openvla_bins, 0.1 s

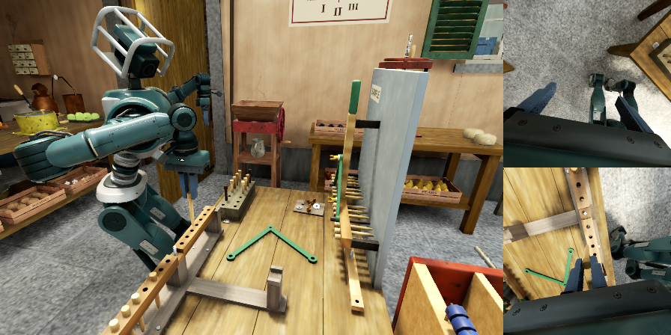R -167 71 710, 1 93 37, -96 -9 25, 14. L -244 -250 1386, 0 93 37, 23 36 -91, 110. Base. Camera 571, -1 -93 -37

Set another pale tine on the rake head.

122 135 111 128 128 128 0 128 128 128 128 128 128 255 128 128 128
